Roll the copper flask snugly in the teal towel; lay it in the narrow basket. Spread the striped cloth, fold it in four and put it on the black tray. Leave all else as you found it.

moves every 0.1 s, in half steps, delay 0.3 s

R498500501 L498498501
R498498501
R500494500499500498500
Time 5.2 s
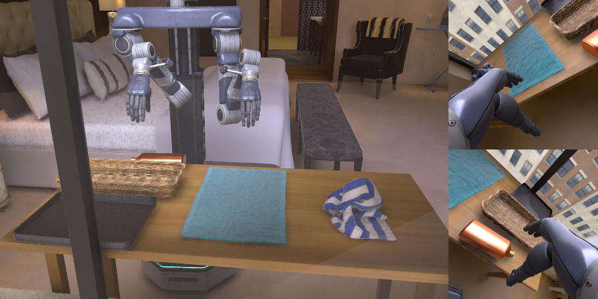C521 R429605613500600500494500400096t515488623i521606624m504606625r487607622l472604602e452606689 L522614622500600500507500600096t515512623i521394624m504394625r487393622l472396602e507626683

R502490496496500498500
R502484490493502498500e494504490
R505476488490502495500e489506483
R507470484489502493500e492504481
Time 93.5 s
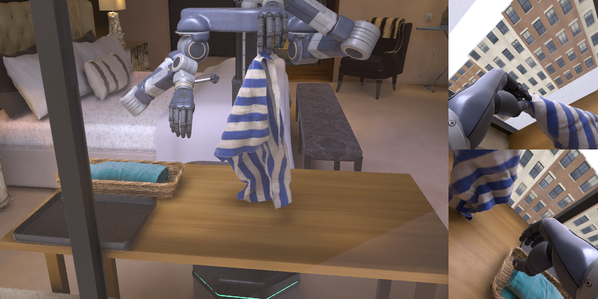C521 R472606563497598483502483402038t515520624i521574625m504573625r487574622l473576609e416599637 L530538523494593463514537592000t514460624i524452625m503450626r487453621l472451609e604536568

R513504500 L583562490510500499500e562554545
R517506499504502499500 L580566489510500499500e550566544
R523510499507502499500 L577570489509500498500e540572544
R526510496507502499500 L575572489510500497500e533568545
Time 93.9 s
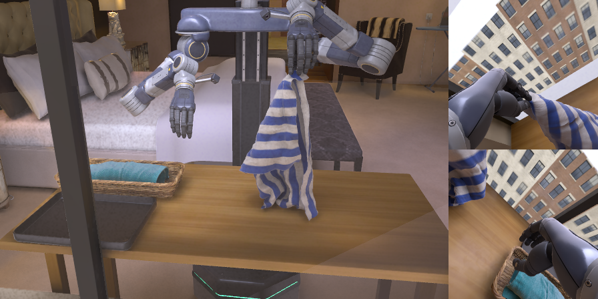C521 R473606562497599484503484401038t515520624i521574625m504573625r487574622l473576609e416599636 L550551520495595470514531594000t514460624i524452625m503450626r487453621l472451609e620550575

R527510495507502499500 L573574490512500498500e530560548
R529512497509502498500 L573574490510500499500e527554550
R527510498509500498500 L573572490509500498500e523550551
R526510496507500499500 L575572489510500497500e517544548
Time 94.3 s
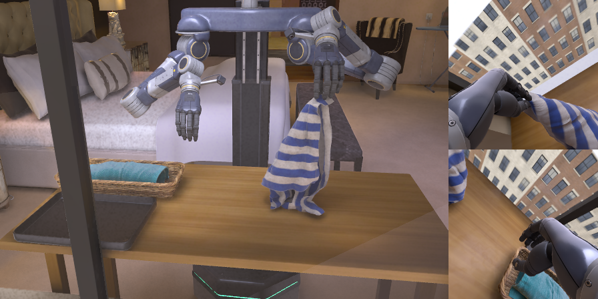C521 R478609562498599489501489401038t515520624i521574625m504573625r487574622l473576609e418598630 L567567518496597477515523596000t514460624i524452625m503450626r487453621l472451609e630564585

R526510496507502499500 L573572490512500498500e514538544
R524510498507502499500 L569570491510498499500m502510495e510534539
R521510497506502498500 L564564492507498499500
R517508499504502499500 L550548494506500498500
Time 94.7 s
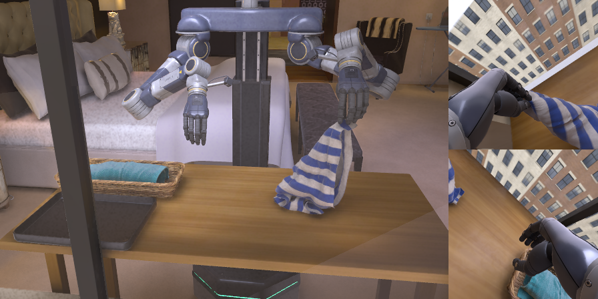C521 R484611561499600495500495400038t515520624i521574625m504573625r487574622l473576609e422598622 L583584515498599485515515598000t514460624i524452625m503450626r487453621l472451609e636576596

R511504501 L533532496
R506502500502500499500 L517516499502500499500
hold
hold
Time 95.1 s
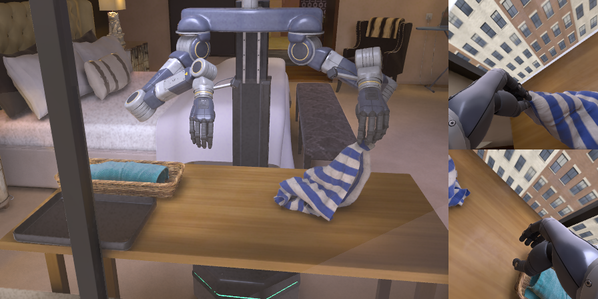C521 R489613560499600499499499400038t515520624i521574625m504573625r487574622l473576609e425598617 L596597513498600491515509598000t514460624i524452625m504450626r487453621l472451609e637582604

hold
hold
hold
hold
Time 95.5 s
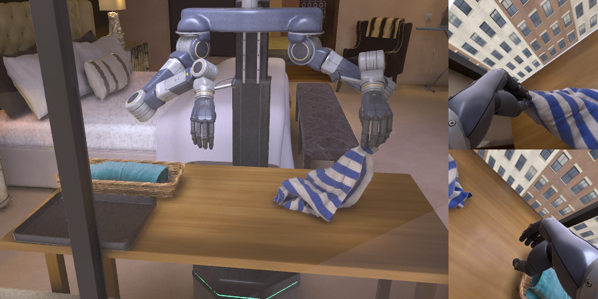C521 R489614560500600500499500400038t515520624i521574625m504573625r487574622l473576609e426598616 L598599513499600491515509598000t514460624i524452625m504450626r487453621l472451609e637583605

hold
hold
hold
hold
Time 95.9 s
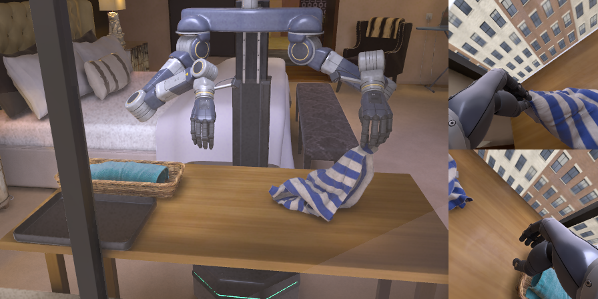C521 R489614560500600500499500400038t515520624i521574625m504573625r487574622l473576609e426598616 L598598513499600491515509598000t514460624i524452625m504450626r487453621l472451609e637583605

R511500501500498500500
R526502499500496500500
R546504495500494500500e524492464
R566506491500494500500e537488450
R583508490500492500500e550490444
R593510489500488500500e560490444
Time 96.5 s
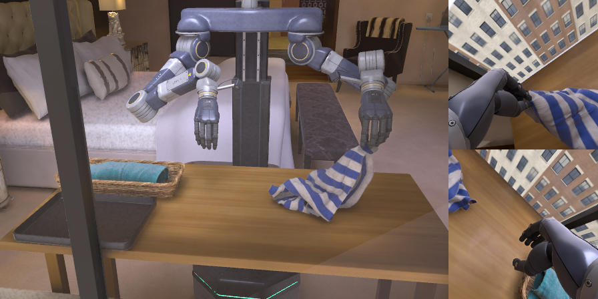C521 R493614559500600500501500400038t515520624i521574625m504573625r487574622l473576609e427598614 L598598513499600491515509598000t514460624i524452625m504450626r487453621l472451609e637583605

R596510489499488498500e565490447
R595510488497490500500e566490451
R586508490499490498500e564488461
R573506493499492498500e553488470
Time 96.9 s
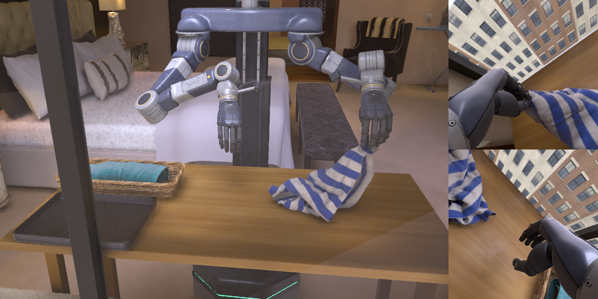C521 R512616556499600501508501400038t515520624i521574625m504573625r487574622l473576609e438596602 L598599513499600491515509598000t514460624i524452625m504450626r487453621l472451609e637583605

R551504496499494498500
R533504498499496498500
R513500500
R501498502
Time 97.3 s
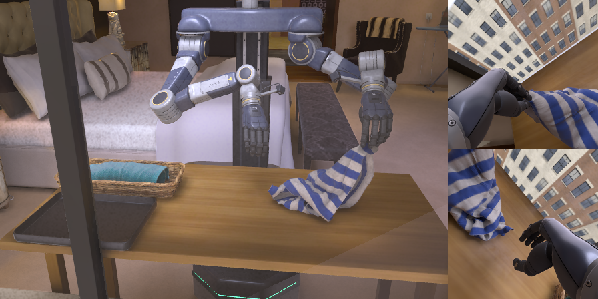C521 R530618554499600500515500401038t515520624i521574625m504573625r487574622l473576609e452593593 L598599513499600491515509598000t514460624i524452625m504450626r487453621l472451609e637583605

hold
hold
hold
R502504496500504500500t500496500i500504500m500505500r500504500l500504500
R502510487500508500500t500494500i500506500m500506500r500506500l500506500
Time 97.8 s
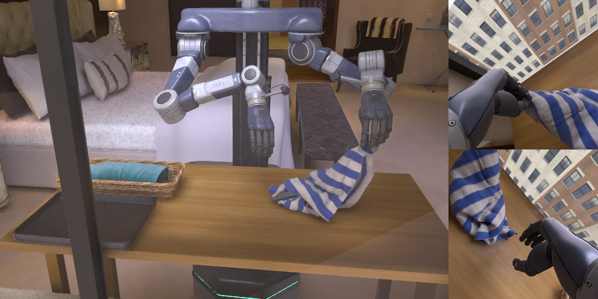C521 R533619553500600500516500401038t515520624i521574625m504573625r487574622l473576609e455593592 L598598513499600491515509598000t514460624i524452625m504450626r487453621l472451609e637583605

R506518476500516500500i500505500
R513526466500526500500
R516532457500532500500m500501500
R515534453500534500500
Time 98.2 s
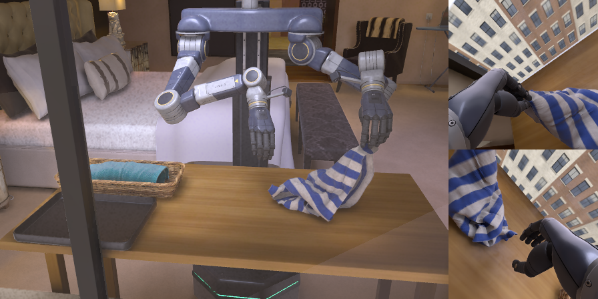C521 R534620551500600500511500401046t515516624i521578625m504578625r487578622l473580609e456593591 L598598513499600491515509598000t514460624i524452625m504450626r487453621l472451609e637583605

R515534453499532498500
R513536457497530500500
R511536467497524500500e540492495
R507538478499518498500
